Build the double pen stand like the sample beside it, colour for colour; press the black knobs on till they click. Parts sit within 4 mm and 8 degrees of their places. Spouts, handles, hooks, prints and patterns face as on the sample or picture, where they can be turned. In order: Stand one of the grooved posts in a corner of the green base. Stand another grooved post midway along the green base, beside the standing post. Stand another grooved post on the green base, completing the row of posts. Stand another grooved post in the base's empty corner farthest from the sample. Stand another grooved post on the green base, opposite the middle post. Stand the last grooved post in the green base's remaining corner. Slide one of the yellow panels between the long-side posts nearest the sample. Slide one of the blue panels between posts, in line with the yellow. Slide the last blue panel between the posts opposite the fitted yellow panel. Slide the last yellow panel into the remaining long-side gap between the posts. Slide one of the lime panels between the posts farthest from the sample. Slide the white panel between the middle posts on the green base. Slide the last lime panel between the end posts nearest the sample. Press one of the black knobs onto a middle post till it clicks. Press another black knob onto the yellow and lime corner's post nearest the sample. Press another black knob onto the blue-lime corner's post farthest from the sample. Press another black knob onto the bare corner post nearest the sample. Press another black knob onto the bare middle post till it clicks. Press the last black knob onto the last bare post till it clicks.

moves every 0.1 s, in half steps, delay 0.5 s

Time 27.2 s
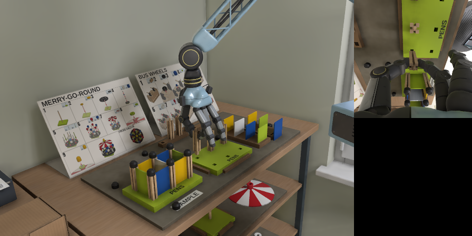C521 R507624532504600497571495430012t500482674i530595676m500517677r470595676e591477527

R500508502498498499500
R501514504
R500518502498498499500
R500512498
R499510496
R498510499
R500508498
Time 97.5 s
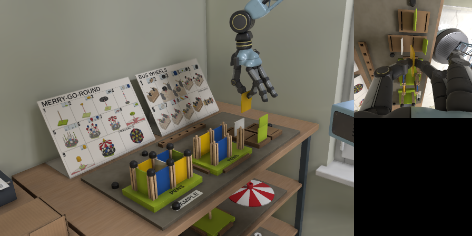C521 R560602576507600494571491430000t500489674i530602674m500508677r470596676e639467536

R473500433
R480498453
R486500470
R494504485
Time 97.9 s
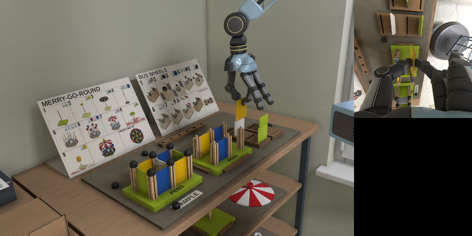C521 R552602555507600494571491430000t500489674i530602674m500508677r470595676e632461530

R499510494
R500512498
R500510500
R500506500
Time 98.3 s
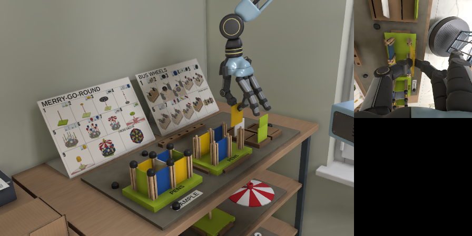C521 R545602541507600494571491430000t500489674i530602674m500508677r470595676e626458526

hold
R500502500
hold
hold
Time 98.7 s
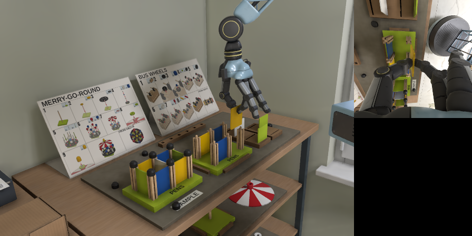C521 R545604539507600493571490430000t500489674i530602674m500508677r470595676e625459527

hold
hold
R493508504498500499500
R487518507
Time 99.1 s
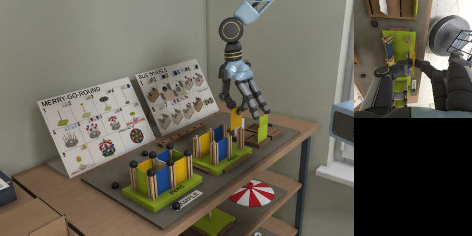C521 R545605539507600493571490430000t500489674i530602674m500508677r470595676e625460527

R487522507498502499500
R495516503
R502510501
R502510501
R500512500
R500512498
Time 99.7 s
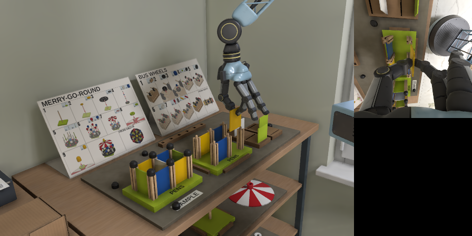C521 R543607540508599492571489431000t500489674i530602674m500508677r470595676e623462529

hold
R500502500
hold
hold
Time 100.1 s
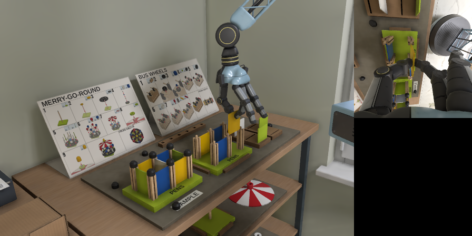C521 R543609540508599492571488430000t500489674i530602674m500508677r470595676e622464530

R500522500
R500546500
R500574500498498500500
R500584500
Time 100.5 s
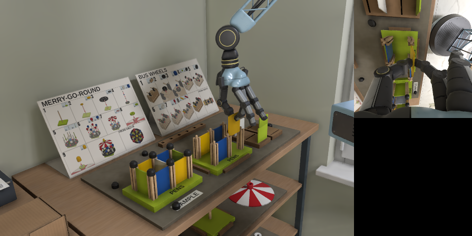C521 R543611540508599492570488430000t500489674i530602674m500508677r470595676e621465531

R500570500
R500544500
R500520500
R502510500
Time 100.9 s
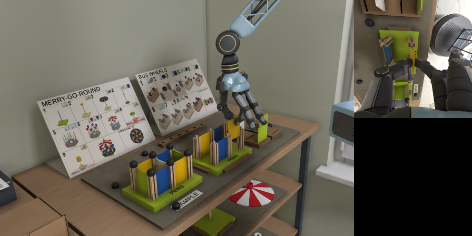C521 R543617540508599491571488430000t500489674i530602674m500508677r470595676e620467532

R500504500
hold
hold
R500502500t500516493i500503498m500473486
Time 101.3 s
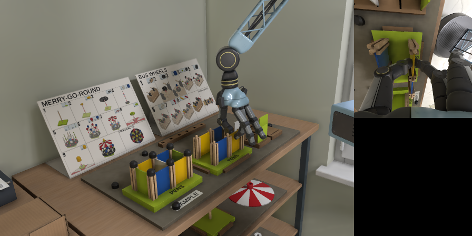C521 R543630540508599491571488431000t500489674i530601674m500508677r470595676e615476537

Rt500499500i500501500m500499500
Rm500500501
R500502500m500500499
Rt500500499m500499499
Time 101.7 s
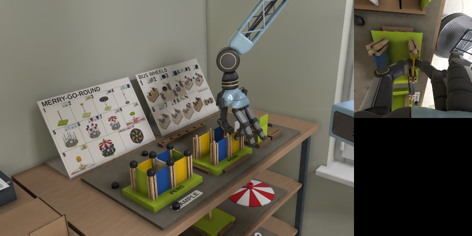C521 R543631540508599491571488431000t500489674i530601674m500509677r470595676e615476537

Rt500499500m500500499r500502499
Rt500495500i500504498m500504499r500505497
R502498500t500497500m500502499
R502486500t500495500i500505497m500505500r500507497
R500470500t500495501i500511492m500506501r500513493
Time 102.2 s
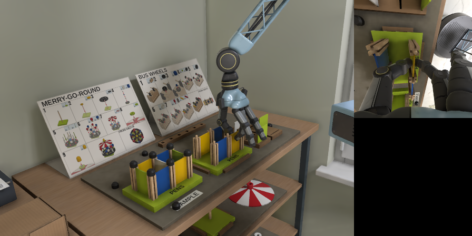C521 R543631540508599491571488431001t500487674i530602674m500511678r470595676e615477537

R500450500i500510493r500516490
R502438501i500514489r500516489
R515444511r500513490
R531462525i500507494r500509493
R556482543500500500500t500499501i500505496
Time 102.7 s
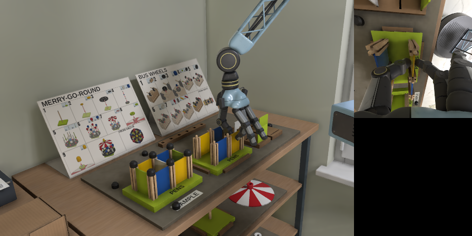C521 R543630540508599491571488431008t500483674i530605672m500514677r470600673e615476537

R574494558502500500500i500505496
R587498567r500501499
R588500569502500501500i500505495
R580502562i500504496
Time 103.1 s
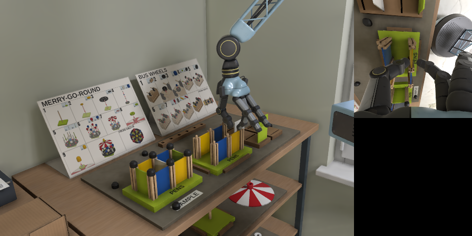C521 R544619541508599491571489431016t500479675i530616664m500519678r470619662e620469533

R569506551i500504496
R549522539i500503497
R532540527
R518544514
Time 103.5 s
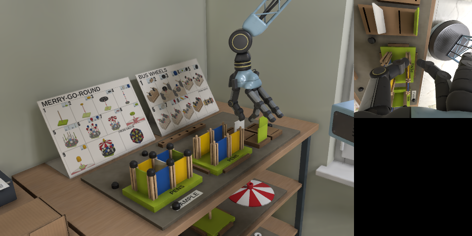C521 R558616552508599492571489431018t500478676i530621661m500519678r470624658e631466534

R507534504i500503497
R502520501i500503497
Ri500503497
Ri500507494
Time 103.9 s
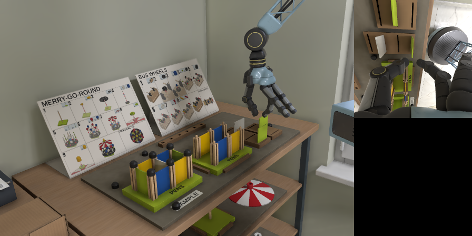C521 R572618563507600493571490431018t500478676i530620661m500519678r470625657e642467536

hold
R500500498i500507493
Ri500503497
Ri500502498
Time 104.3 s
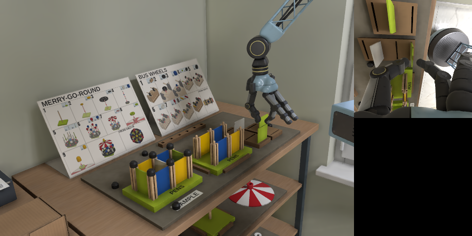C521 R574626565507600493571490431018t500478676i530618663m500519678r470625657e642472539

Ri500503498
R500502500t500502500m500499500
R502516500t500506500m500495500
R504532499e497522513
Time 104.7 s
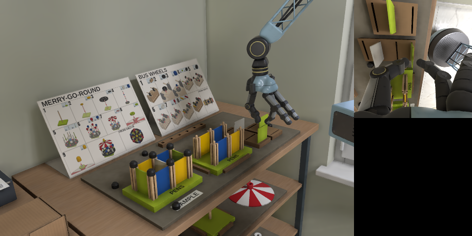C521 R574626565507600493571490431018t500478676i530623658m500519678r470625657e641472539

R502540500t500506500m500495500e494526516
R500538500t500506500m500495500e491524515
R500526500t500506500m500495500e492516510
R500514500t500506500m500495500
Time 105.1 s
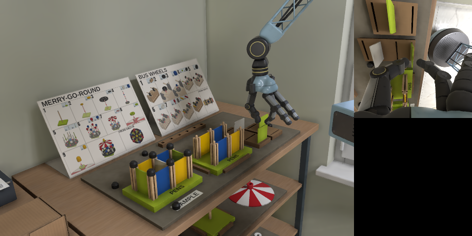C521 R574626565507600493571490431017t500479676i530624658m500519678r470625657e641472539

Rt500505498m500493497r500499501
R500502500t500516491i500495505m500473485r500496504
Rt500527483i500493506m500457471r500493506
Rt500532480i500493506m500452465r500491507
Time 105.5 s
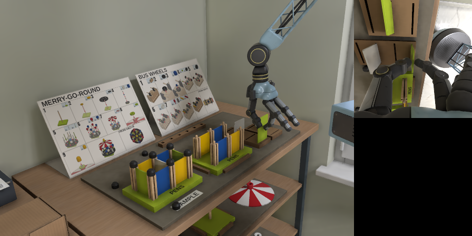C521 R574632565507600493571490431006t500484676i530625657m500514678r470625657e640476542

Ri500490508r500491507
Ri500494505r500494504
Ri500507494r500508494
Rr500508494
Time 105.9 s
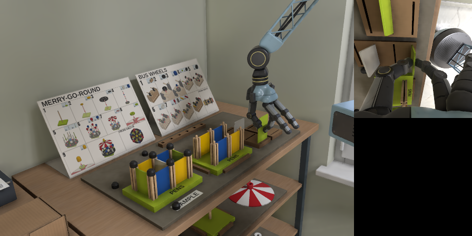C521 R574635565507600493571490431000t500489676i530624658m500511678r470624658e639478543

Ri500511490
Ri500509492r500509493
Rr500510491
hold
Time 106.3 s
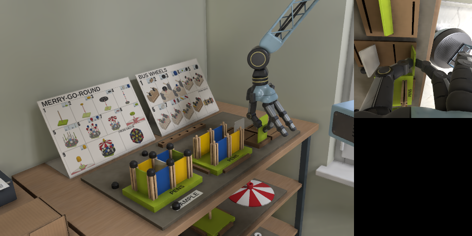C521 R574635565507600493571490431000t500490675i530612668m500510677r470609670e639478543

hold
hold
hold
hold
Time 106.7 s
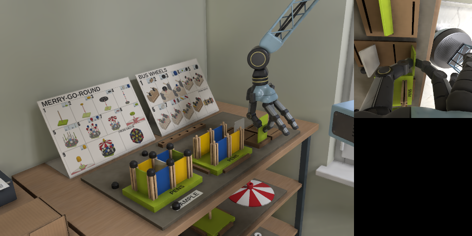C521 R574635565507600493571490431000t500490675i530621660m500510677r470616664e639478543

R500480500
R500456500
R500422500500502500500
R498400499500504500500
R491390496500512500500
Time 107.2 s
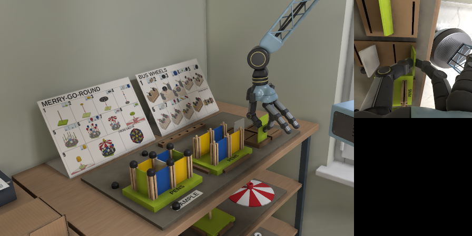C521 R574635565507600493571490431000t500490675i530626655m500510677r470626656e639478543

R485394491500522500500
R477418491500532500500
R473446490500538500500
R471474491498540500500
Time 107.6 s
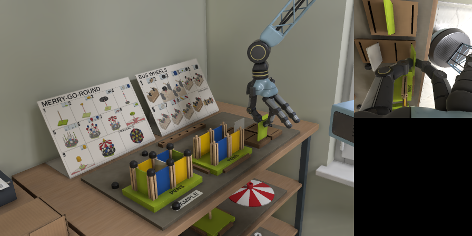C521 R574627565507600493571490430000t500491675i530626655m500510677r470626656e642472539

R470492489498540500500
R470500489498540500500
R470500489500540500500
R473500490500540500500
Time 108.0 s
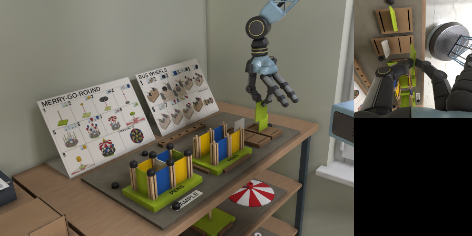C521 R571606564506600493560491421000t500491674i530626655m500511677r470626656e644459529

R472500488500540500500
R470500489500540502500
R470500489500540502500
R472498488500540500500
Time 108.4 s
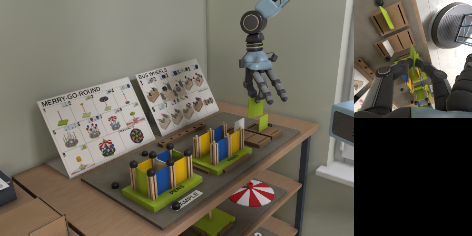C521 R565603561503600491535490407000t500491674i530626655m500511677r470626656e639457527

R473498490500540500500
R470498489500540500500
R472500488500540500500
R470500487500540502500
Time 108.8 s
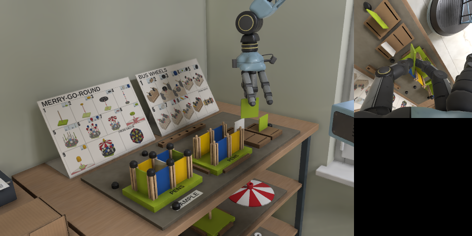C521 R559603559501600490506490401000t500491674i530626655m500510677r470626656e634455525

R472500488500540502500
R472500488500538500500
R472500488500538500500
R475500490500534500500
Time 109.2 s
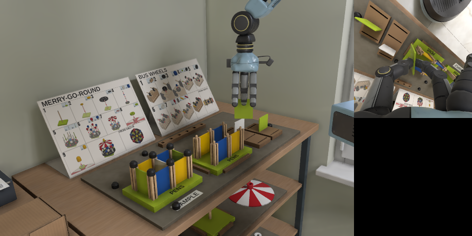C521 R553602557498600491477490403000t500491674i530626655m500510677r470626656e628454522

R479498491500530502500
R484498494500520502500
R491500496500514500500
R495506497500508500500
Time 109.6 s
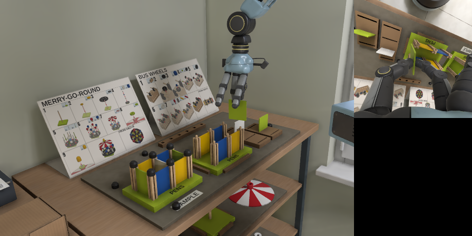C521 R547603555495600492451490414000t500491674i530626655m500510677r470626656e622452519

R498510499
R500512500
R500508502
R500506500
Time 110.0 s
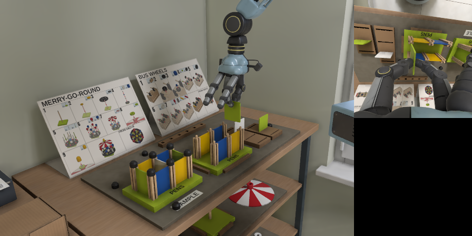C521 R543602553493600493433490426000t500491674i530626655m500511677r470626656e618451517

hold
R502502500
hold
hold
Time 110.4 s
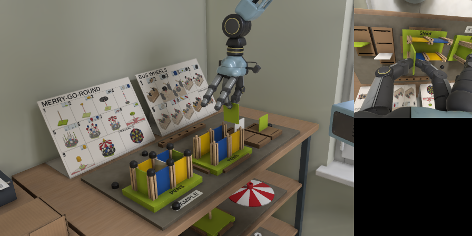C521 R542604553493600493431490429000t500491674i530626655m500511677r470626656e616452517

hold
hold
R504504507497500503500
R508508515493502504500
R508512515
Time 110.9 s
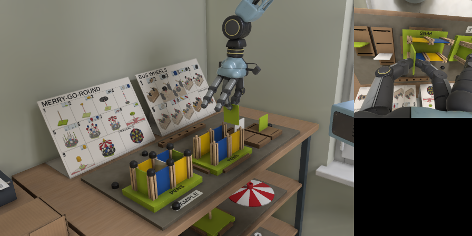C521 R542605553493600493431490429000t500491674i530626655m500510677r470626656e616452517

R503512505497500503500
R498510499
R500510500
R500512500
R500510500
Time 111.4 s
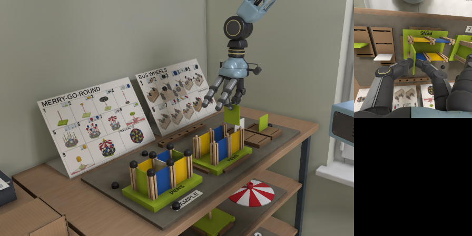C521 R543606555491599490430487429000t500491674i530626655m500510677r470626656e618454520

R500506498
R502502500
hold
hold
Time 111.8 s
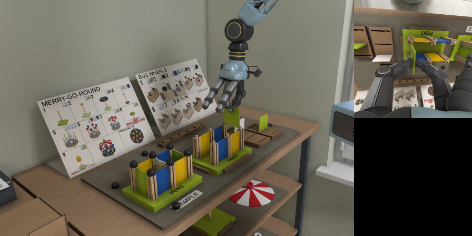C521 R543608555490599490431486429000t500491674i530626655m500510677r470626656e619456522

R500522500
R500546500
R500574500
R500584502
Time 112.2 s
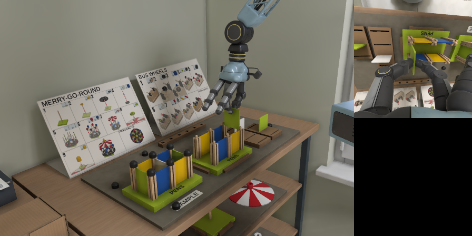C521 R543610555490599490431486429000t500491674i530626655m500511677r470626656e618457522

R500570500
R500546500
R502522500
hold
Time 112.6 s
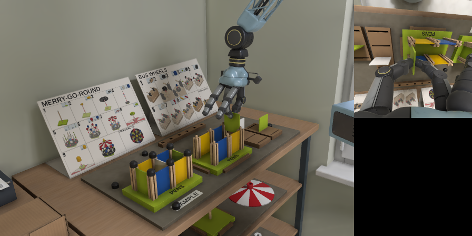C521 R543616555490599489431486429000t500491674i530626655m500511677r470626656e617459524

R500502500
hold
hold
R500500500t500516492m500473486
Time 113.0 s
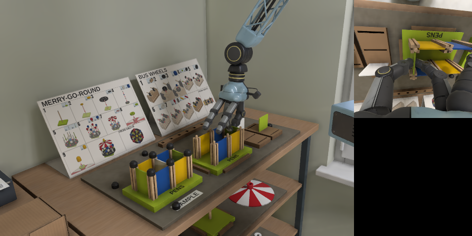C521 R543629555490599489431486429000t500491674i530626655m500511677r470626656e612468530

R500498500t500500499m500499500
Rt500499500m500500501
Rm500500499
Rt500500499m500500499
Rt500499500m500500499
Rt500495500m500503499
R500496500t500496500m500502499
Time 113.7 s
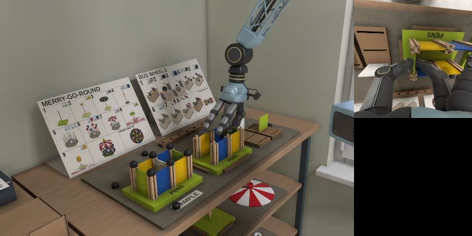C521 R543629555490599490431486429000t500489675i530626655m500512678r470626656e612468530

R502482500t500493501i500499501m500505500r500499501
R502466500t500493501
R500452500
R500450502500502500500
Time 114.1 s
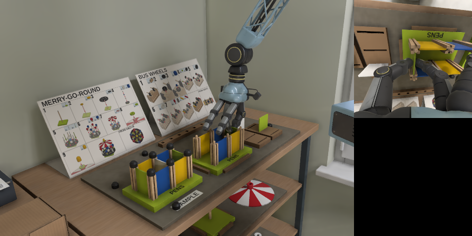C521 R543629555490599490431486429003t500488675i530626655m500514678r470626656e612468530

R503464505500508500500
R505480511500516500500
R506494517500526500500
R508498523501534498500
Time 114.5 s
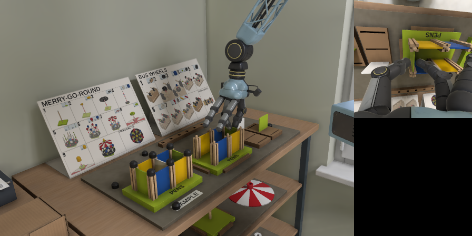C521 R543625555490599490431486429014t500481675i530625656m500518678r470625656e613466529

R512500524501538498500
R512498524500538500500
R512500524500538500500
R510500524502538500500
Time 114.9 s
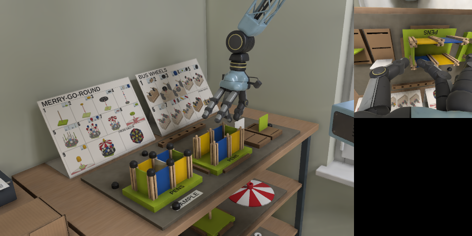C521 R544618556489599491425486435017t500479676i530625656m500519678r470625656e615461526

R510500522502538500500
R512500524502540500500
R513498526500540500500
R510498524500538498500
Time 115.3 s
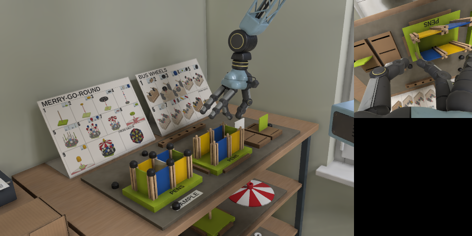C521 R546618561488599494410487457017t500479676i530625656m500519678r470625656e614460524

R510498524501538498500
R510500522501538498500
R510500522500538500500
R510500524500538500500
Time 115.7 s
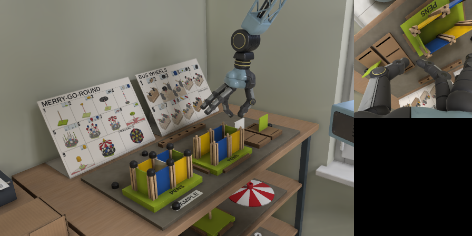C521 R548618565488599498403487481017t500479676i530625656m500519678r470625656e612458522

R513500526502538500500
R510498524501538498500
R510498522500538498500
R510500524500538500500
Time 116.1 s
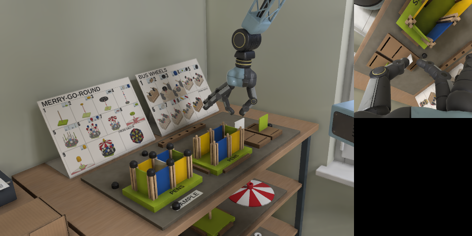C521 R550618571489599501401489508017t500479676i530625656m500519678r470625656e608458520

R510500524500536500500
R510500522500534500500
R509500518500532498500
R508506515500526498500
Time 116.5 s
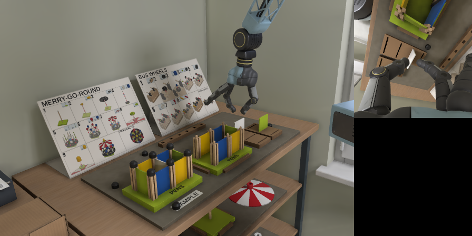C521 R552618576490599504408489539017t500479676i530625656m500519678r470625656e605458518

R505520511500518500500
R504534507502510500500
R503536503
R498528500500502500500
